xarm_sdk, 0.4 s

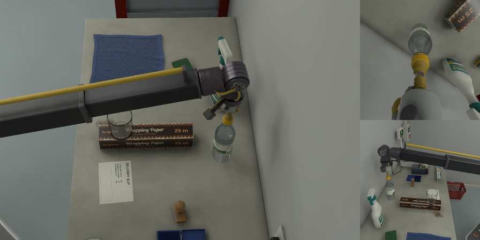R 741 811 217, 0 0 -100, -99 -16 0, 40. Camera 1195 53 1457, -37 43 -82, 74 67 3
arm.set_servo_cartesian([741.5, 810.7, 217.2, 180.0, 0.2, -80.5])
arm.set_gripper_position(850)

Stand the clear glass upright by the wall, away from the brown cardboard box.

arm.set_servo_cartesian([709.3, 796.8, 245.4, 179.9, -4.6, -76.8])
